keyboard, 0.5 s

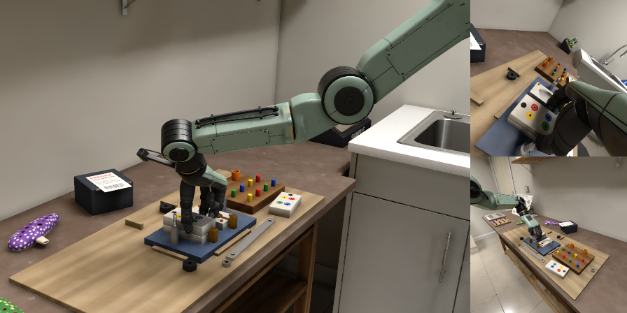R -57 609 1271, -3 100 0, 51 1 86, 52, tips 20 19 149, 31 90 150, 8 90 149, -14 52 68. Base. Camera 1477, 2 33 94, 100 -5 0

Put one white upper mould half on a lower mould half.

> z5 thumb -2 -33 6 index 1 17 3 middle 1 16 4
